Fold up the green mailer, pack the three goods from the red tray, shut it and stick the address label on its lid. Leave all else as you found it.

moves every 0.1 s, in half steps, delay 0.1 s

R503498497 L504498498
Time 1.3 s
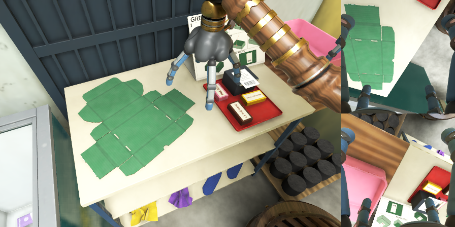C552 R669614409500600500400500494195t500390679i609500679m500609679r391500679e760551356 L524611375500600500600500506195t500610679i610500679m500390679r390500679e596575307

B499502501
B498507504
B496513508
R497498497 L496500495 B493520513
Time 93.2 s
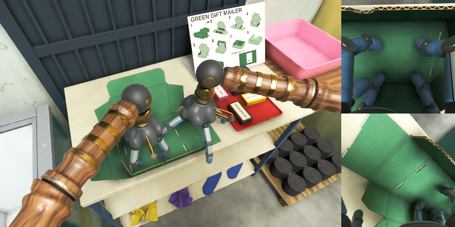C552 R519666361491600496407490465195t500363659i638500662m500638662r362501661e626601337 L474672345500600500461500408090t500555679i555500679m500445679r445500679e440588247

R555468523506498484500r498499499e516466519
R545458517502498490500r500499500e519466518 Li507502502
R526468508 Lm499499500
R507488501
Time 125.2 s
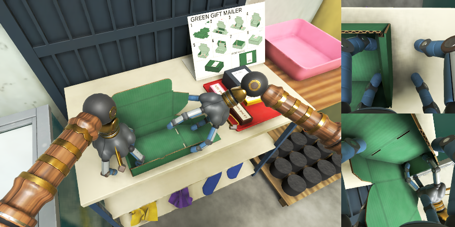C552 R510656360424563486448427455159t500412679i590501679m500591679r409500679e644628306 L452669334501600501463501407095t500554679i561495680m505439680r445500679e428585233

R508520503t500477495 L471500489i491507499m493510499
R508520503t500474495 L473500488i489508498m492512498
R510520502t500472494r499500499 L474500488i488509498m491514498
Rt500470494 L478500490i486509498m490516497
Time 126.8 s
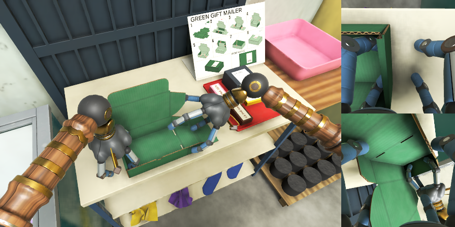C552 R510657360423563486449427454154t500417679i590499679m500591679r409500679e645629305 L450669333501600500463500407084t500554679i549506678m494451677r445500679e427586231

R500534500t500453487i499501500 L505506502i499503499m498505499
R500536500 L498506501i501502500m499502500
R503536501 L489504496i503501501m500499501
R505536502 L481504491i504500501m501497501
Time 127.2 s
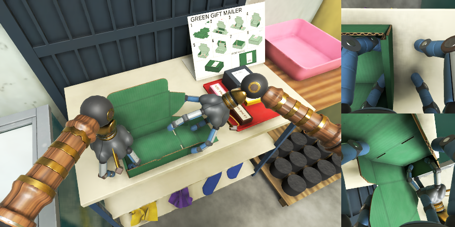C552 R510658360424564487447429454153t500418679i590500679m500591679r409500679e644628305 L450671333500600500463500407081t500554679i548507677m494454677r445500679e428586232

R509536505 L475504489i504499501m501497501
R511534506 L473504490i503499501m502498501
R511532506 L473504490499500503500i501500501m500500501e490492493
R514532507i500499500 L476504491m497502500
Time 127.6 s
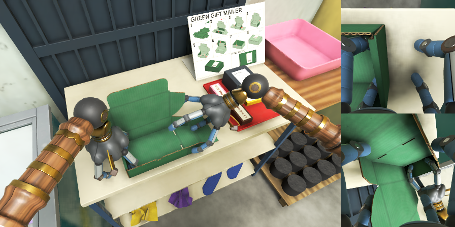C552 R511658360424563487449428453150t500421679i590501679m500591679r409500679e645629305 L447670332501600501463501407090t500554679i557499679m503445679r445500679e427586230

R514532507 L478504490
L481504491i493507499
R511530506 L481506493i491508499m492508499
Li489509499m492510499
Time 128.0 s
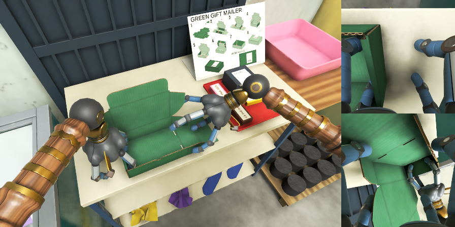C552 R511658360423562486450427453148t500423679i591500679m500591679r409500679e645629304 L446670331502600501462502407095t500554679i562494680m507440679r445500679e426586229

Ri500499500 Li487509498m491511498
Li486510498m490512498
L484504494t500498500i492511499m488507499r502500500
R508528503 L497492499t500494500i497508500m491503500r506500500
R505524502 L515474508i498507500m493502500
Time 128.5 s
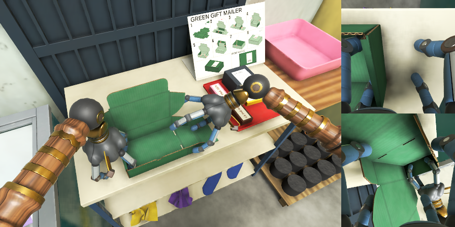C552 R512658360423562486450427453148t500423679i591500679m500591679r409500679e645629304 L446670331502600501463502407094t500554679i561494679m507440679r445500679e426586229

R503520501 L515464517518502511500t500494500i499505500r506500500
R503518501 L506464522547506520500t500495500r506500500
R502516499 L501468517563508526500t500493498i489500497m499511497r509500497e464514404
Ri500501500 L504474505562508524500t500483494i471500492m500528492r525500491e471522394
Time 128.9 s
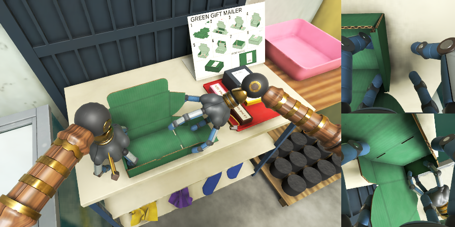C552 R510657360424563486449427454153t500418679i591499679m500591679r409500679e645629305 L446664335491597523460517410084t500546679i560500679m500442679r453500679e423586223

R506522504 L509482491558506521500t500473488i455500483m500543483r539500481e490546392
L510486489552502518500t500473486i454501480m500541481r538500479e506562398
L502482490542500516500t500514505i500503503m498494505r482500507e514556416
L495484489529496511500i511505507m498477512r468500515
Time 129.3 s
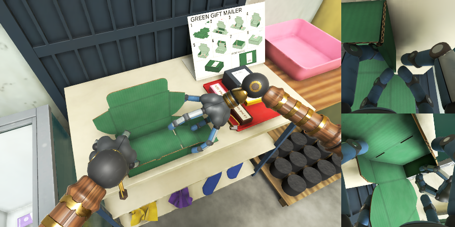C552 R510657360423562486449427454155t500416679i591500679m500591679r409500679e645629305 L450659336479577560452545425018t500518666i532495672m501481665r491500661e420595201

L493490490517488508500i516505508m500472514
L498500492506478504500i510507504m500489504
L500504491503472501500t500502501i507507502
L498506492499474503500i504508500
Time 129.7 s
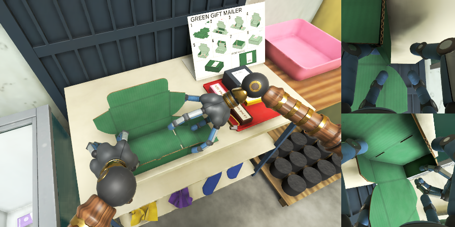C552 R510657360423563486449427454156t500415679i591500679m500591679r409500679e644629305 L448657334469570564459551425070t500545678i548497681m500455679r456500679e425604194

L496508495496482500500i501508499
L495510498492490497500i499509499
L494512501487496495500i496508498
L493514503484500494500i495509498
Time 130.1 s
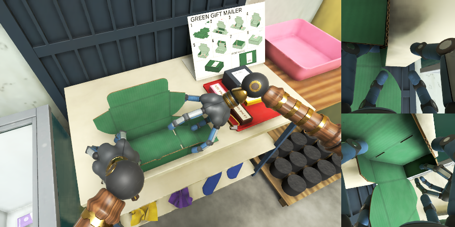C552 R510657360423563486449427454156t500415679i591500679m500591679r409500679e644629305 L447658333464573558469549419071t500545679i551498681m500455679r456500679e429608197

L493514503484502494500i493509498
L488512503483504492500i493509498
L486512504483508492500i492510498
L482516504481510493500i491510498m502501500
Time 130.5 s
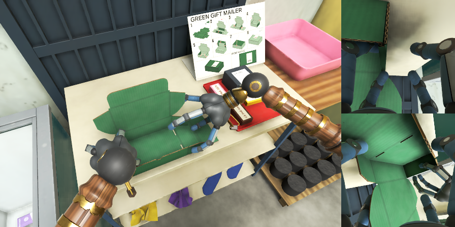C552 R510657360423563486449427454156t500415679i591500679m500591679r409500679e644629305 L447660333470580551471543415071t500545679i551498680m498455679r456500679e427605202

L478522501482508495500i489510498e484470523
L480526500482506495500i487511497m504501501
L480528500481504498500i485511496m505501502
L482530499482500499500i483512495m506501503
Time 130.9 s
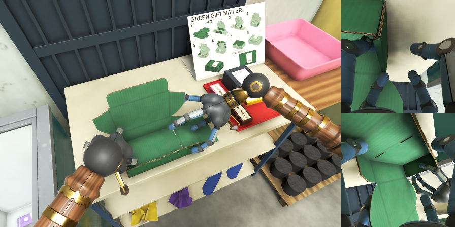C552 R511657360423562486450427454156t500415679i591500679m500591679r409500679e644629305 L446660334478585547467539414071t500545679i553497681m497455677r456500679e424600204

Li481512494
Li479513494m507501505
Li477513493
Li476513492m508501506
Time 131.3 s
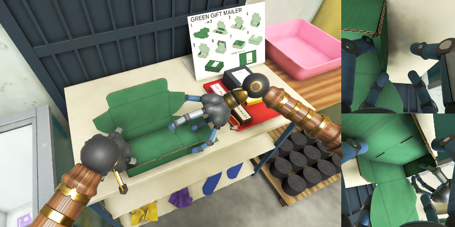C552 R511657360423562486450427454156t500415679i591500679m500591679r409500679e644629305 L446660334480586546468539414071t500545679i553498681m497455676r456500679e424599204

L488528497487496506500i474513491m509501506
L494520496496492511500i473513490
L500514496505490515500i472513490m510499505
L504506494511490519500i471512489
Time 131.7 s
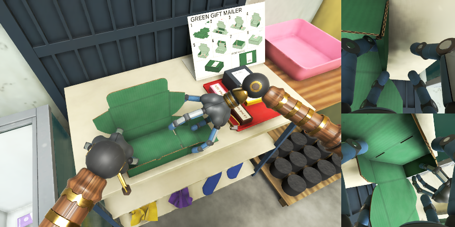C552 R511657360423562486449427454156t500415679i591500679m500591679r409500679e644629305 L446659334477584549469541414069t500545679i552500681m497457679r456500679e425601203

L506498495514496520500m511497502
L505490497513508518500i473510489
L499486498510514513500i475509490m497500498
L491494495i477506490m493500497
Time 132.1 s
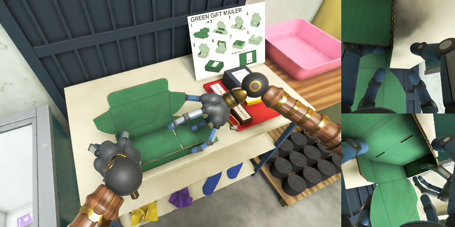C552 R510657360423563486449427455156t500415679i591500679m500591679r409500679e644629305 L449658334468573560465550420071t500545679i544504679m508455682r456500679e428607199

L487500495497504503500
L485506496489504501500i479505490
L484508499485504496500i479505491e481468520
L480510500482504495500i480506492m499500500
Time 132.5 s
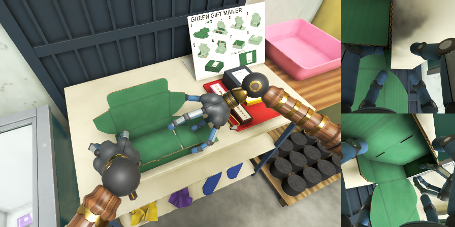C552 R510657360423563486449427454156t500415679i591500679m500591679r409500679e645629305 L449659334470575558464547420070t500545679i542501677m501455679r456500679e427606198

L478508501482504495500i482507493
L476510500482504495500
L474512501482504495500i484510494
L473516499483504497500i485512495
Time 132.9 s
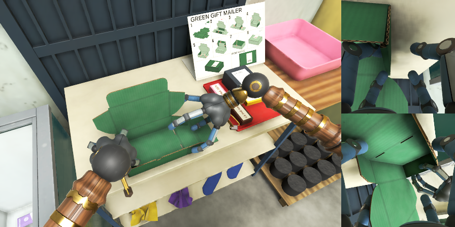C552 R510657360423562486449427454156t500415679i591500679m500591679r409500679e644629305 L448661335477583550464540416072t500545679i541497677m500454679r456500679e424600203

L471518500484502499500
L471522500484502499500i485513495m501503501
L473524499487502500500i485514495
Li485515495m500504502
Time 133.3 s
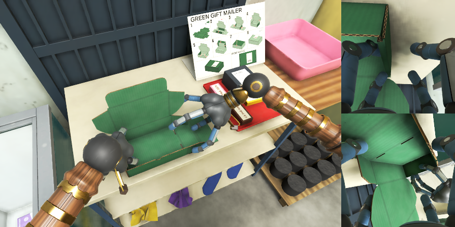C552 R511656360423562486450427454156t500415679i591500679m500591679r409500679e644629305 L447661335482587546463537415072t500545679i543497678m500453677r456500679e423597206

hold
Li485516494m500504502
Li485517494m500505502
L477526498486494504500m500505503
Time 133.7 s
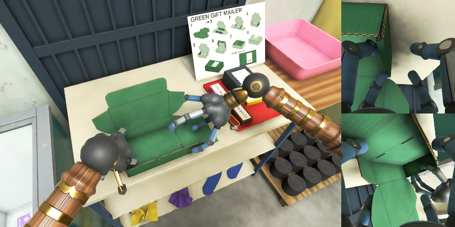C552 R511657360423562486449427454156t500415679i591500679m500591679r409500679e644629305 L447661335483587546462538416072t500545679i544497679m500453678r456500679e423597205

L477528498486486502500i485518494
L476530496484482503500i486518494m500505503
L476532496483484501500
L476534496483488501500m497506503
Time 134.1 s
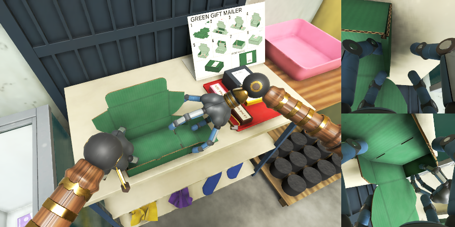C552 R511656360423562486449427454156t500415679i591500679m500591679r409500679e644629305 L447660335481588544468537413072t500545679i544500679m503454678r456500679e424597207

Lm496506503
Lm495506503
Li487513494m494506503
Lm493506503
L477530493487496506500i487512494
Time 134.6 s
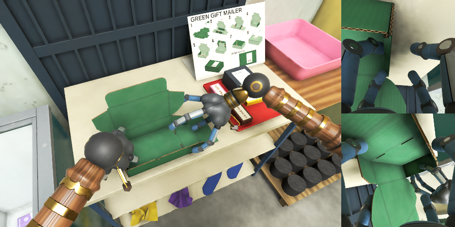C552 R511656360423562486449427454156t500415679i591500679m500591679r409500679e644629305 L447660335481588544471538412071t500545679i544502679m504454678r456500679e424598207

R502522504 L481520491498496514500m492507503e498496501
R499520503 L485506492506492517500m491507502e501502497
L492494493504486514500
R501520502 L500482496500484509500i489512495m491507498
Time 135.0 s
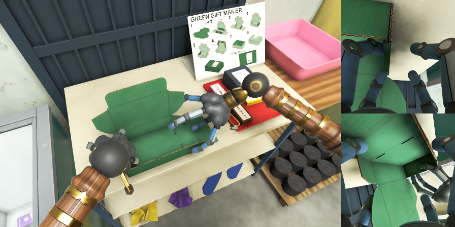C552 R510656360423563486449427454157t500414679i591500679m500591679r409500679e644629306 L448660335475583549470542414071t500545679i543501678m502454682r456500679e424600204

L509474500496484506500i489511496m491507497
R503520501 L513478500495490503500i488508495m499502497
L508488498i489507496m504497498
Li490507496m503495499
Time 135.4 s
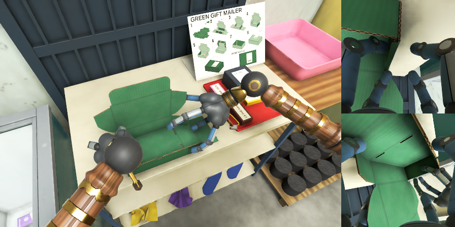C552 R510656360424564486447428455160t500411678i591500679m500591679r409500679e644628306 L449656335468582547477541412064t500545679i542507678m493461680r456500679e426601209

Li491506497m505495500
Ri499500500 L497500499i492505497
L496502502492510497500t500504500i498504497m503494500r495500500
L495510509480532490500t500510500i505503498m501489500r490500500
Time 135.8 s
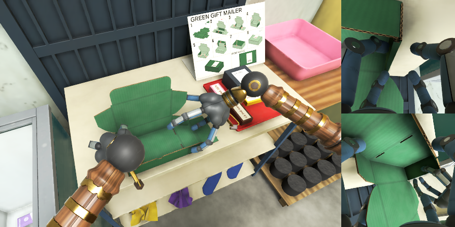C552 R510656360424564486448428455160t500411678i591500679m500591679r409500678e644628306 L450656335467582546477541411069t500545679i542508678m498457679r456500679e426600209

Rt500460488 L493518510465540481500t500509500i508502499m501490500r490500500
L493522503449524475500i509500500e491436575
Rt500461488 L496528500442510474500i507499500e511444599
L497534499445504481500i506499500
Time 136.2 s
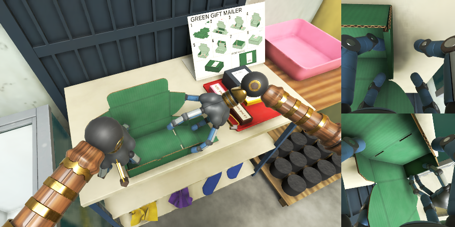C552 R510656359424564486448428454161t500410678i591500679m500591679r409500678e644628306 L449660335486595529463522410088t500554679i549507677m500446679r446500679e423591218

Rt500462488 L497536497458502491500i504498501
L498536496477500502500i503497501
L497534497490500507500i501496501
L497534497496500506500i500496501
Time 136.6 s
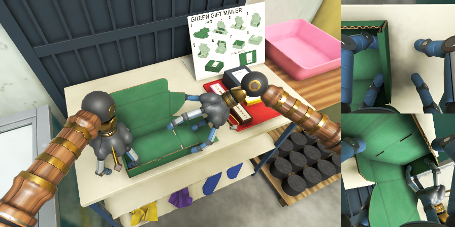C552 R510656360424564486448428455160t500411678i591500679m500591679r409500678e644628306 L448669334495600498463496407089t500555679i556504678m500445679r445500679e429586234

R509516505 L497528499i499496501
R519502509 L498524496
R532492516
R546496523t500470490e522492501 Li498496502
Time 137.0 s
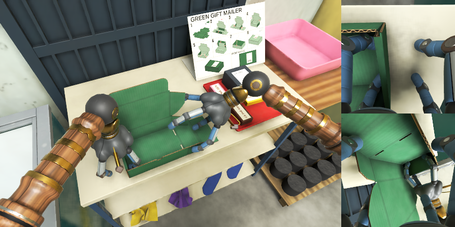C552 R511655360424563486449427454168t500403677i591500679m500591679r409500678e645628306 L448671333494600498462496407089t500555679i556502678m500446678r445500679e430587235

R553502524t500479493e525492497 Lm500499502
R556504525t500485495e524496495 L499522498i498495503
R547504520t500490497 Lm500498502
R526506512t500495499 Li497494502
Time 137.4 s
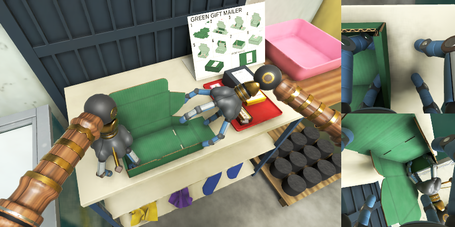C552 R520653364424563486448427455181t500390674i591500679m500591679r409500678e651627305 L448671334495600498462496408089t500555679i556502678m500446678r445500679e430587234

Rt500508503 Li497493502m500497502
R500504500t500512504
Rt500515504 Li497492502
Rt500515503
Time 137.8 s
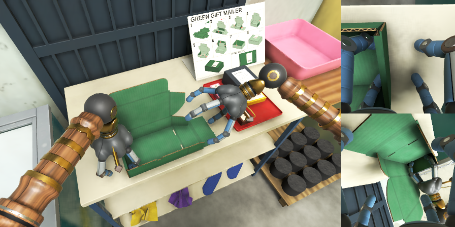C552 R525653366424563486448427456181t500390675i591500679m500591679r409500678e652627305 L448671334495600497462496408088t500555679i556502679m499447678r445500679e430587235

Rt500511502 Lm501496503
R497500499t500507501 Li497491502
Li497491501
Rt500502500 Lm501495502
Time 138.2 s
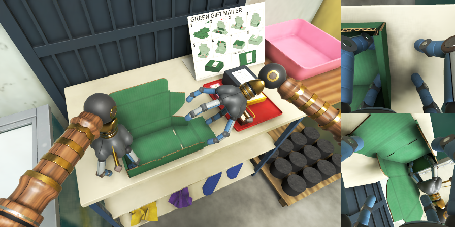C552 R525653366423563485448426456163t500408679i591500679m500591679r409500678e652627305 L448671334495600497462496408088t500555679i556502679m500447679r445500679e430587234

Li496490501
hold
R499500498t500501500i498500500m500499500r503500500 Li496490500m501495502
R506500489495512489500t500506500i492500500m500493500r508500500
R516500477489528476500t500511500i487500500m500489500r513500500
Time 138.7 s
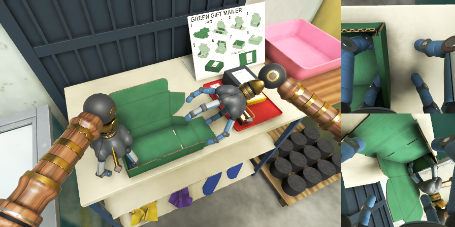C552 R525653366424563486447427457161t500410679i590500679m500590679r410500678e652627305 L448671333495600497462496408089t500555679i556501679m500446679r445500679e430587234

R520498473487536471500t500511500i487500500m500489500r513500500 Li496492500m501494502
R520498473487536471500i487500500m500489500r513500500
R521500475486536469500t500504500i487500500m500489500r513500500 Lm500493502
R519502474484536470500t500504500i488500500m500488500r513500500 Li498495501
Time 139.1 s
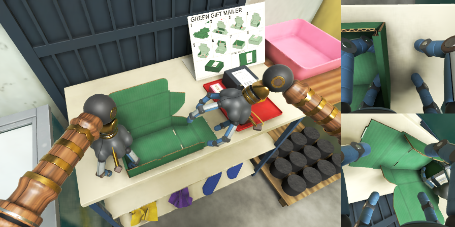C552 R530654361437577498424437482136t500421679i575500679m500577679r425500678e654628302 L448671334495600498462496408089t500555679i553497679m500446679r445500679e430587234

R517504475484536470500t500506500i488500500m500488500r512500500 Li499496501
R513508476486536469500t500508500i488500500m500488500r512500500 Li500497501m500493502
R511512477485536467500t500510500i489500500m500488500r510500500 Li501498501
R508516479485536467500t500512500i495500500m500490500r505500500 Li501499501m500492502
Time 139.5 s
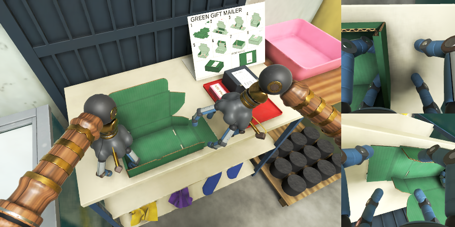C552 R535655356456590503411456513115t500429679i560500679m500563679r440500679e652627304 L448671334495600498462496408088t500555679i552496678m500446678r445500679e430587234

R505520482486536469500t500512500i496500500m500495500r504500500e461486536 Li502500502
R503524483486536469500t500507500i499500500m500499500r500500501 Li502500502
R501524484484536470500t500506499i488500498m500488498r512500498e453484537 Li502501502m499491503
R501526484484536470500t500501500i499500500m500498500r501500500e461468549 Li503501502
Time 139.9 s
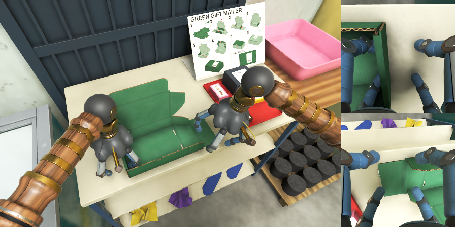C552 R537660352478598502412480543096t500441679i556500679m500557679r444500679e644625310 L448671334495600498462496408088t500555679i553497678m501447678r445500679e430587234

R501526484486536469500t500504499i496500499m500495499r505500499e469454561 Li503502502
R502524486487534471500t500503500i505500501m500504500r496500501e470450563 Li504503503m499490503
R500516491491524480500i503500501m500503500e477464541
Li505504503m499489503
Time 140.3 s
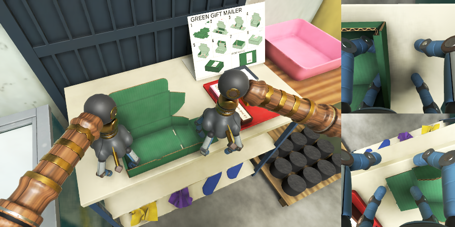C552 R538666349499600494425503566088t500445678i553500678m500552678r448500678e637617322 L448671334495600498462496407088t500555679i553497678m501447678r445500679e430587234

hold
Li505505503m498488504
Li506505503
R494512505e497488512 Li506506503
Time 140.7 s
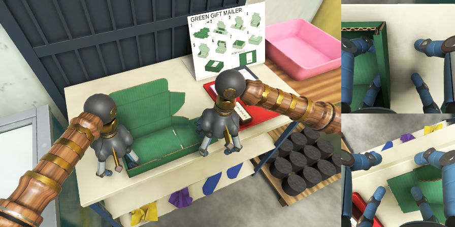C552 R538666348501600493426505567089t500445678i554500679m500554678r446500679e635615324 L448671334495600498463496407088t500555679i553497678m501447678r445500679e430587234

R484528514e494474525 Li507506503m498487503
R479524525502498504500e491476524 Li507507502m497486503
R478508539506498508500e493486514 Li508507502
R481502544508500512500 Lm497485503
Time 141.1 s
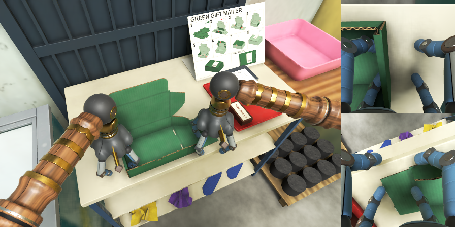C552 R535670352500600494425504566089t500446678i554500679m500554678r446500679e634611327 L448671334495600498463496407088t500555679i553498679m501447679r445500679e430587234

R481502544507502515500 Li508508502
R477500537500516513500 Lm496484503
R472494526487532510500 Li509509503
R466492513470532501500r498501500 Lm496483503
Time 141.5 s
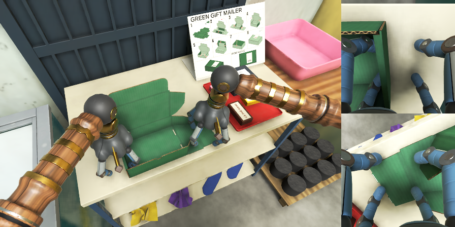C552 R530670362490599495431496572089t500446678i555498679m500554678r447499679e634611328 L448671334495600498463497407087t500555679i553498678m501447679r445500679e430587234

R463494502454520491500i500502499 Li510510503
R464494493459510493500e428470529 Lm496483503
R468492488476504500500i501502500r499500501
R479494488505496511500 Li510509503m496483503
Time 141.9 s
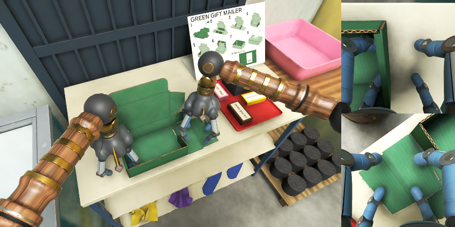C552 R522668362492595470442520579089t500446678i553500678m500554678r445500678e620608332 L448671334495600498463497407089t500555679i554500679m500446679r445500679e430587234

R485494487536488521500i502501501m500501501
R489494485550486527500r501500500
R490494487552484527500i502499500e567540458
R512500497534492511500m500499500e548520475 Li510508502m497486502
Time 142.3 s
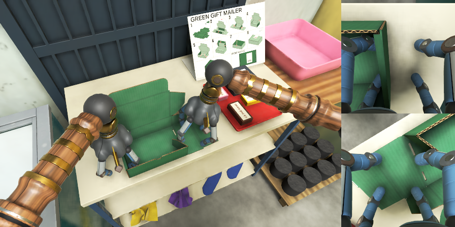C552 R519667360478597494435490575090t500446678i554502679m500555679r444500679e628613327 L448671334495600499463497407092t500555679i554501679m499443679r445500679e430587234

R543510511510502493500i502498500e528500494 Lm498487502
R558516521498508486500e517490503 Lm499488502
R561516522494506483500 Li510507502m499489502
R549508521496484491500i500499500 Lm499490502
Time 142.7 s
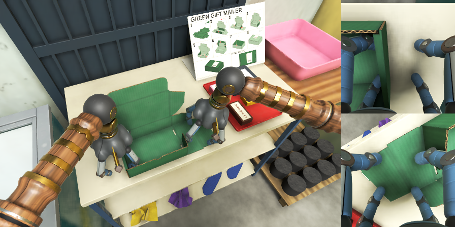C552 R528669363482598502435486575090t500446678i556500679m500555679r445500679e636615324 L448671334495600499463497407093t500555679i556501679m499442679r445500679e430587234

R529498524497456503500i499500500 Lm499491502
R520494528496444511500 Li509506503
R515492533497442512500 Li508505503m499492502
R505492548496444515500e502462532 Lm499493502
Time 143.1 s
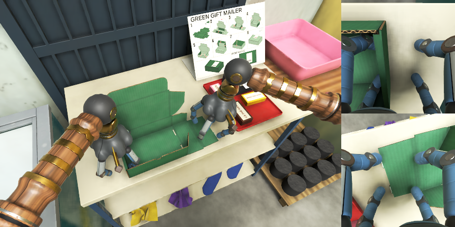C552 R535669369480598494415486550089t500446678i555500679m500555679r445500679e641611326 L448671334495600499463497407093t500555679i556502679m499442679r445500679e430587234

R495492566495448518500e481456540
R479494560500458515500 Li508504503m500494502
R465498538510468511500
R457502507510482507500 Lm501495502
